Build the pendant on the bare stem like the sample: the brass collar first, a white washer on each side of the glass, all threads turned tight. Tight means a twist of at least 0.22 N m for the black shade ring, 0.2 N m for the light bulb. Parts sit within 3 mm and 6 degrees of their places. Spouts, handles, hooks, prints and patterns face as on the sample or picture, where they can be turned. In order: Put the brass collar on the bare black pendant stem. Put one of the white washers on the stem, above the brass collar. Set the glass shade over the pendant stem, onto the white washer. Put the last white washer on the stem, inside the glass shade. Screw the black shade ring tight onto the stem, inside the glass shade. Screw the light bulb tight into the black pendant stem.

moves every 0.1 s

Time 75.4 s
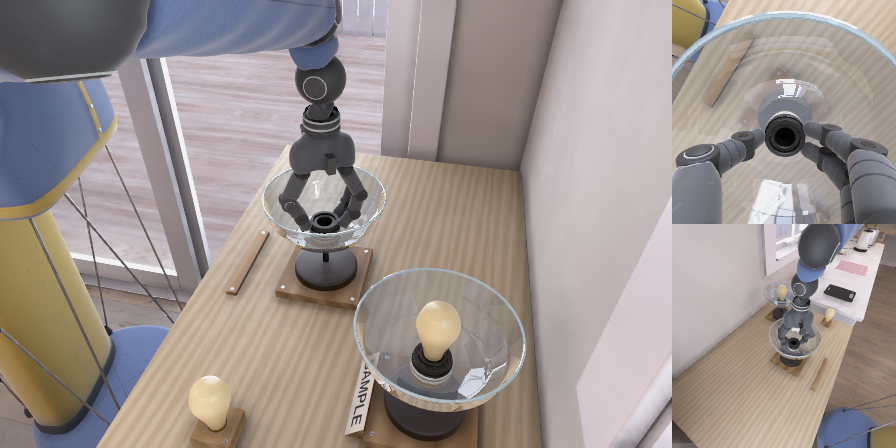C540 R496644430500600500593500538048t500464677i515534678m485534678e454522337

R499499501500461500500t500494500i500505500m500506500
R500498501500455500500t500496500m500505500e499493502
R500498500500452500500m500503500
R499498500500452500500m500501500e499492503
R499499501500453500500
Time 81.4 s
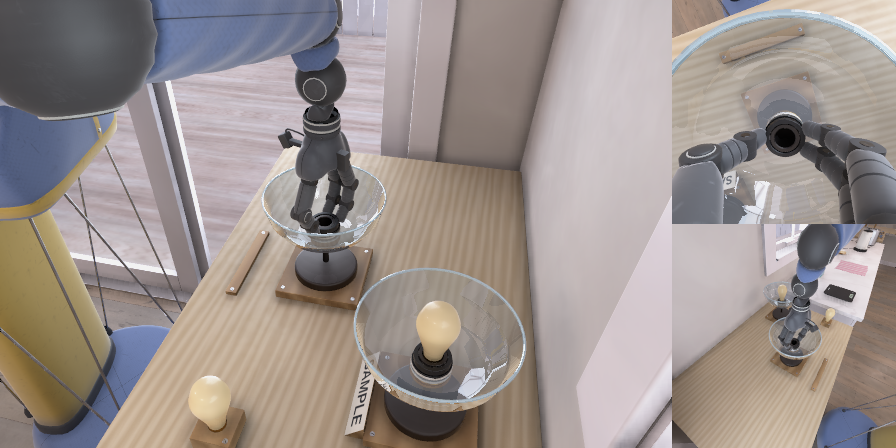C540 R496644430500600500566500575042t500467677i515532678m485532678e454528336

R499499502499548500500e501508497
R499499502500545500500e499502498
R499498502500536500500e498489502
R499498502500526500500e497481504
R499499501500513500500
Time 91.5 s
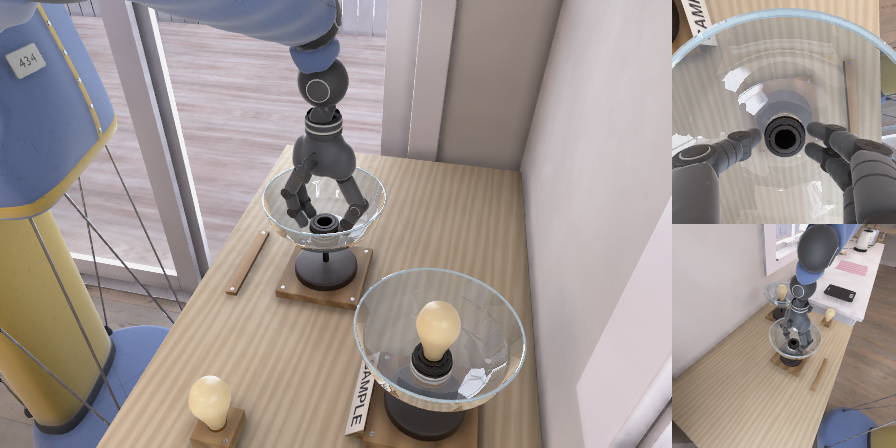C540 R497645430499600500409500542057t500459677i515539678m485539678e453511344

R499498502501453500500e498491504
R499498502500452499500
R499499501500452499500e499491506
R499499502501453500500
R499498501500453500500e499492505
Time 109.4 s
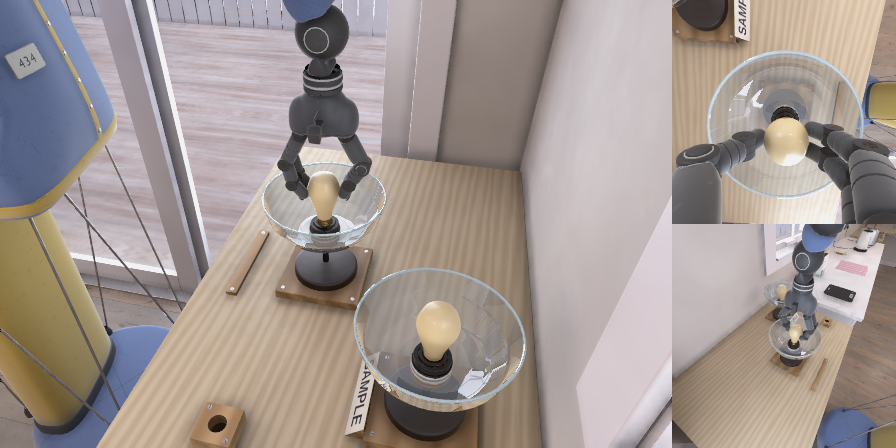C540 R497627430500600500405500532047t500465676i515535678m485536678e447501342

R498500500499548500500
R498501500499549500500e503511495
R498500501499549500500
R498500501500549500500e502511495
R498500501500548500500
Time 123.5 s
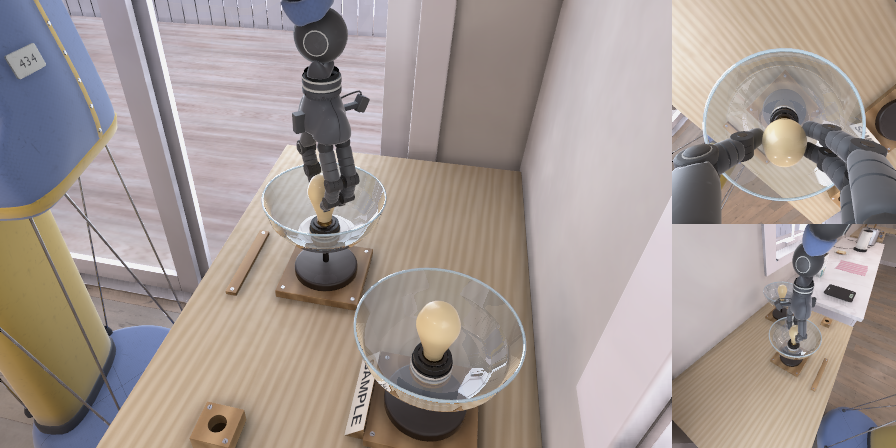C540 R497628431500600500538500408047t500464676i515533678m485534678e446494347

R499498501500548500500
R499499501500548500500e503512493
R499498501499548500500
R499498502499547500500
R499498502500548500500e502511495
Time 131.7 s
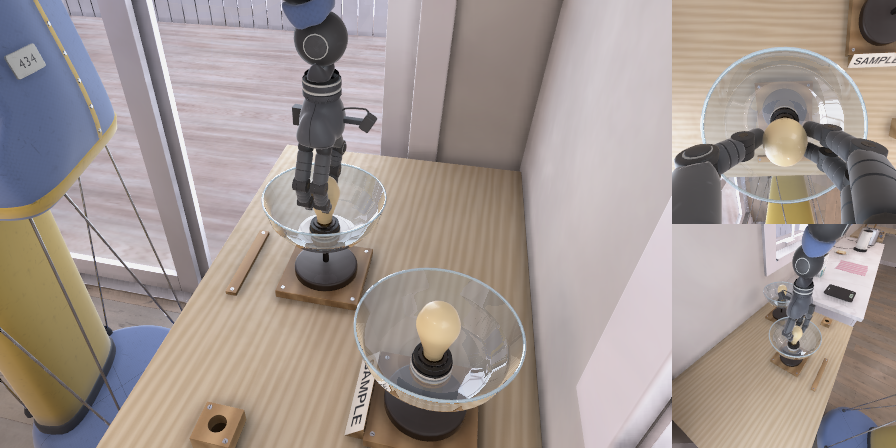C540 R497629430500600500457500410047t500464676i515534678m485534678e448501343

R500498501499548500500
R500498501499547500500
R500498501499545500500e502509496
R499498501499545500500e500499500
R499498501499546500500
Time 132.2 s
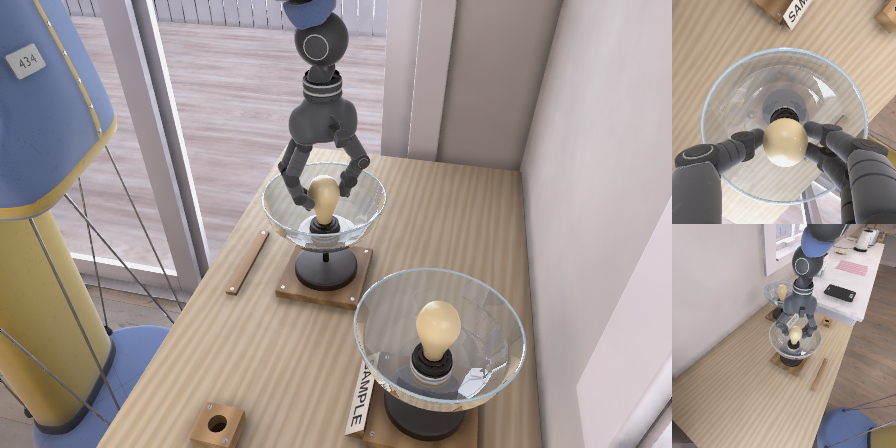C540 R497629430500600500403500477047t500465676i515534678m485534678e448504341

R500498501499547500500e501505497
R500498501500548500500
R500498502500548500500
R499498501499548500500e502509496
R500498502499548500500
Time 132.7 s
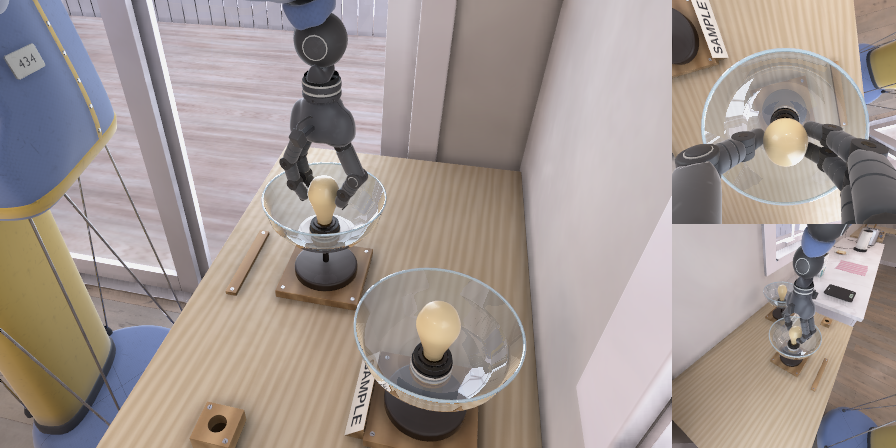C540 R496629430500600500421500562047t500465676i515534678m485535678e449508339

R500498502500549500500e501509495
R500498501500548500500
R500498501500548500500
R500498502500548500500e501509496
R500498502500548500500
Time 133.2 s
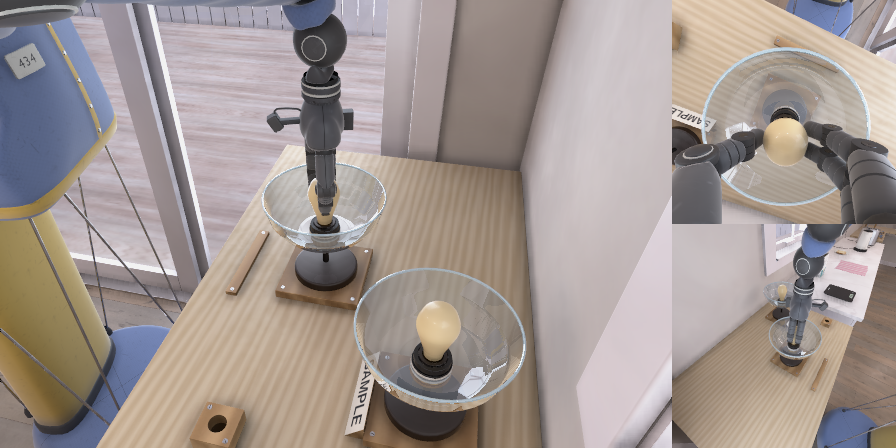C540 R496629430500600500502500600047t500465676i515534678m485534678e450513337

R500498502499548500500e501507496
R500498502500548500500
R500498502500549500500
R500497501500548500500e500506497
R500498501499543500500e498489503
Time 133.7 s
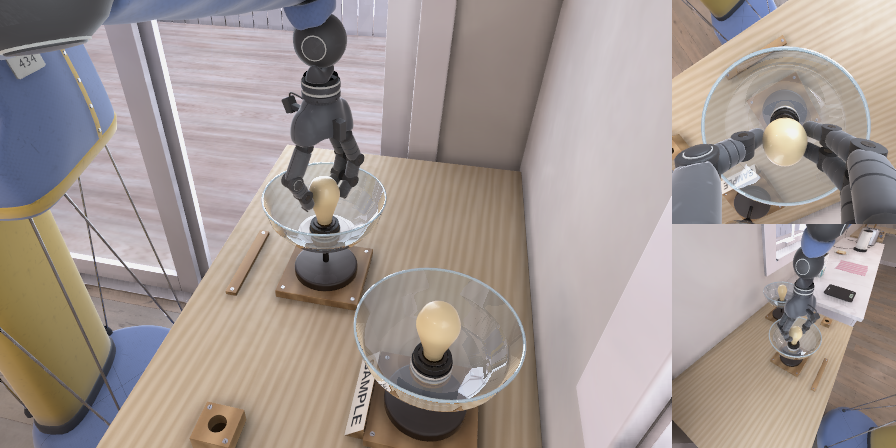C540 R496630430500600500574500567047t500464676i515533678m485534678e451517336

R500498502499537500500e496479506
R499497503500529499500
R499496501500521499500e497499497
R499496500500513500500
hold
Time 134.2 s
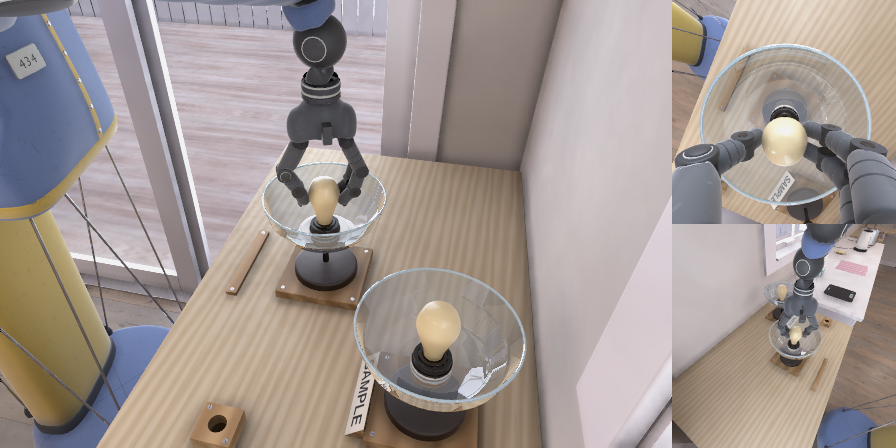C540 R496630430500600500598500518046t500464677i515533678m485532678e450511338

hold
R499496502t500514497i500491498m500491498
Rt500506499i500496499m500496499
Rt500499500i500501500m500501500
Rt500498500i500502500m500502500
Rt500497500i500503500m500503500
Rt500497500i500504500m500504500
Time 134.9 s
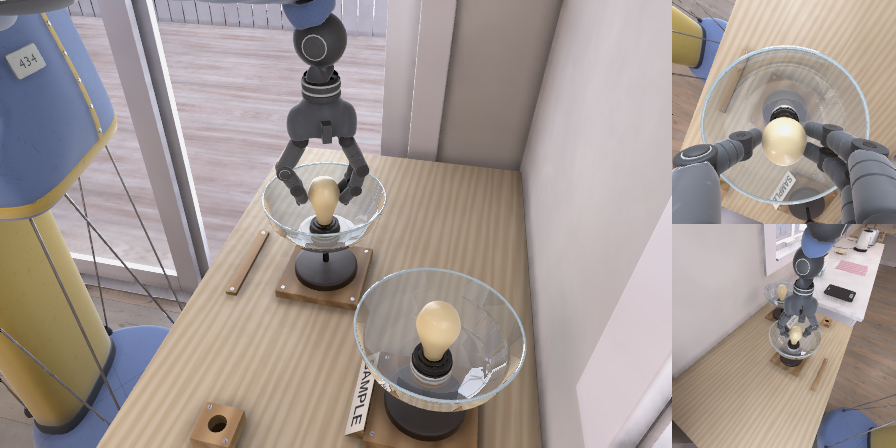C540 R496629430500600500599500517052t500461677i515535678m485535678e450511338

Rt500497500i500505500m500505500
hold
Rt500499500
hold
Rt500498499i500503500m500503500
R499495501t500494499i500507500m500507500
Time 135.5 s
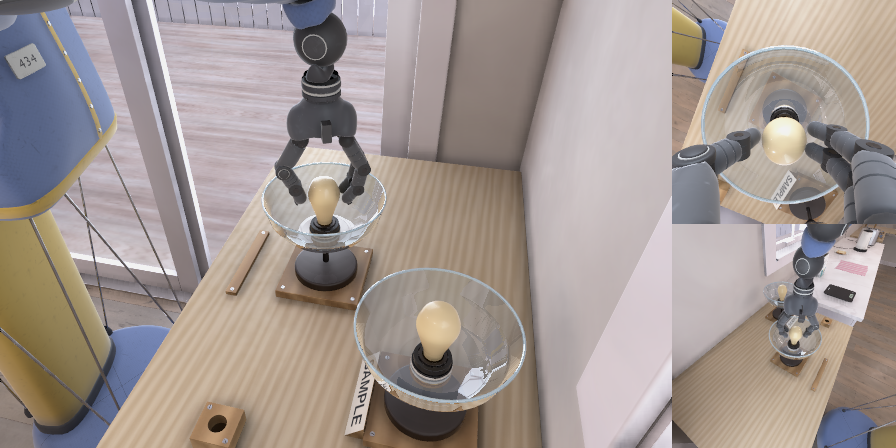C540 R496629430500600500599500517059t500458677i515540678m485540678e450511338

R499489501t500494500
R499479501e491479502
R499469501e486467505
R499462502e486470503
R498462501e488479500
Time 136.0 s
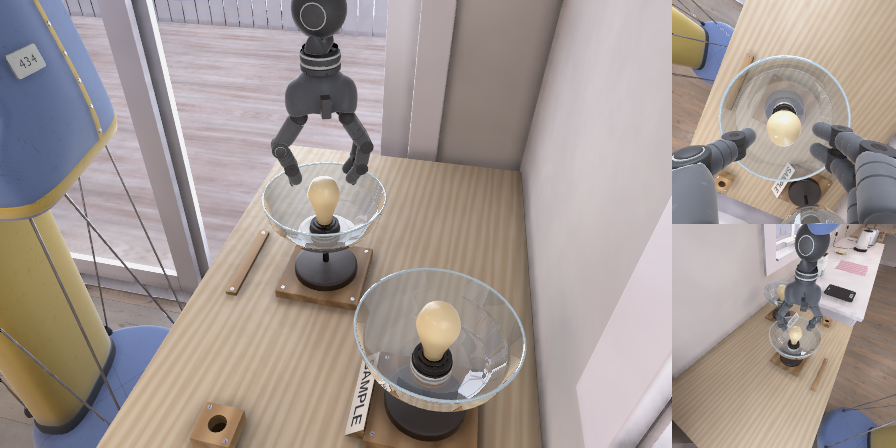C540 R496617430500600500599500517071t500452677i515546678m485546678e445499340

R500460501e486478501
R500461501e482469506
R499462502e482467508
R498464502e486477505
R499472501e491488501
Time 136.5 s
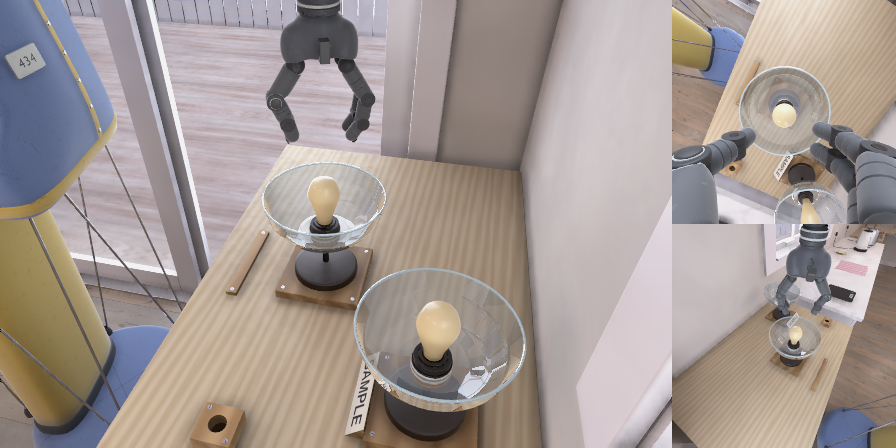C540 R496596430500600500599500517071t500452677i515546678m485546678e436484343

R500482501e495494500
R500491501
hold
hold
hold
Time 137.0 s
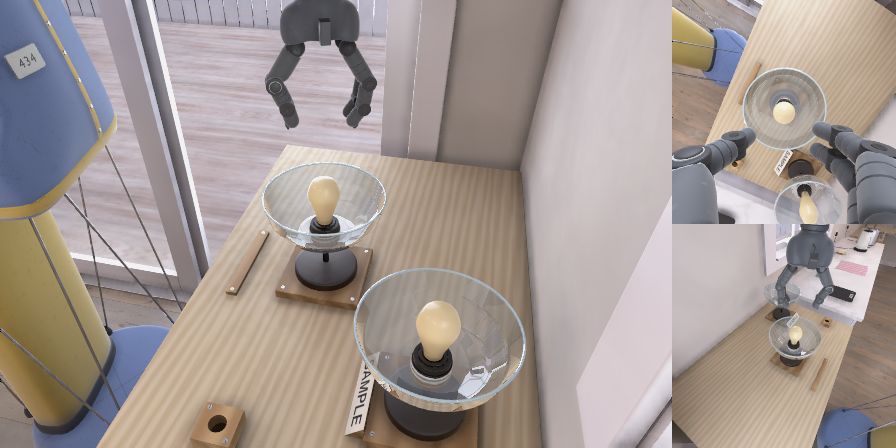C540 R496592430500600500599500517071t500452677i515546678m485546678e434482343

hold
hold
hold
hold
hold
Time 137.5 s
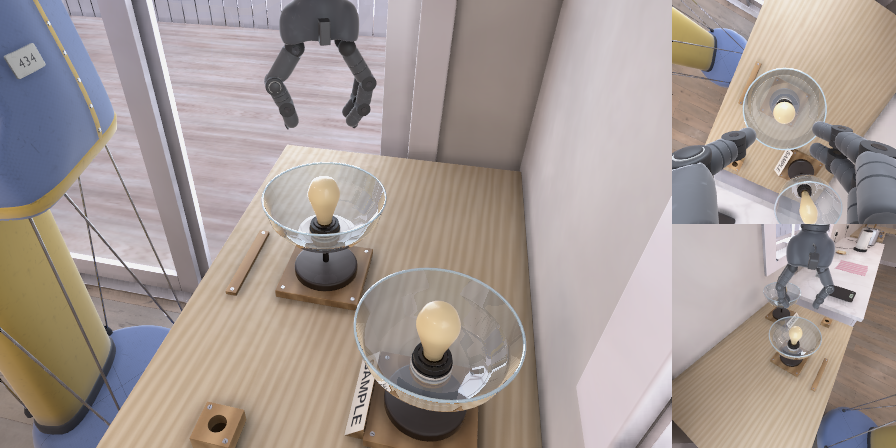C540 R496592430500600500599500517071t500452677i515546678m485546678e434482343

hold
hold
hold
hold
hold
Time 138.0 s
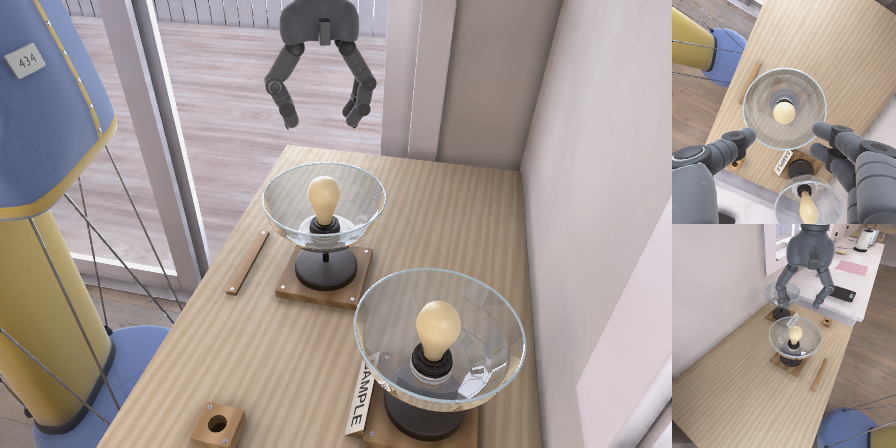C540 R496592430500600500599500517071t500452677i515546678m485546678e434482343

done
